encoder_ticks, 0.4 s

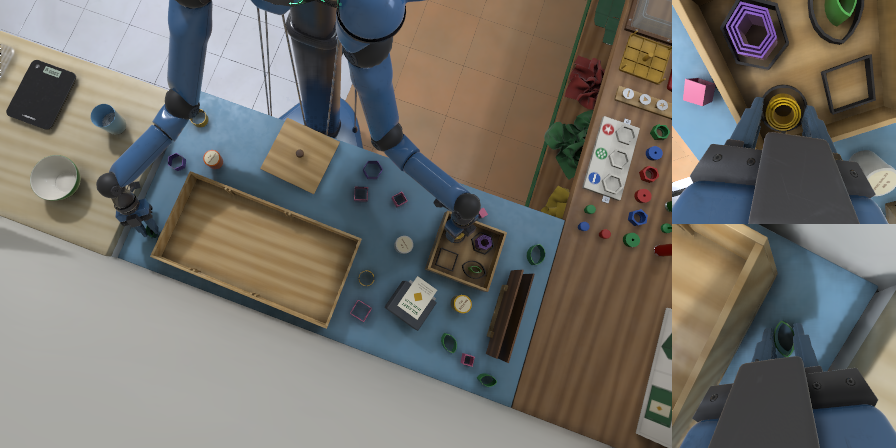R joints 18 27 67 25 -77 -58, 658 -311 30, 40 30 -87, 61 -79 0, 27. L joints 64 14 91 1 -90 -4, 305 661 36, 13 23 -97, 86 -51 0, 55. Torso joints 731. Base. Camera 610 335 1371, -14 -5 -99, -35 94 0
2257,2353,2813,2333,1169,1385,27,2772,2209,3088,2058,1019,2003,55,731,0,0,2048

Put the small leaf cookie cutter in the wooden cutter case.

2258,2355,2896,2327,1091,1421,0,2773,2226,3169,2058,930,2004,55,731,0,0,2048
